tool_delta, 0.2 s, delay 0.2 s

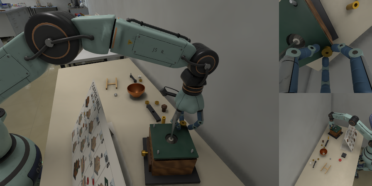R 161 399 367, 0 100 0, 86 0 51, 31, tips 0 -23 146, 20 12 147, -20 12 146. Base. Camera 1303, 0 57 82, 100 1 0

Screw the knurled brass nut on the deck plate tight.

R500501500500500397501t500500500i500500499m500500500 B500500500
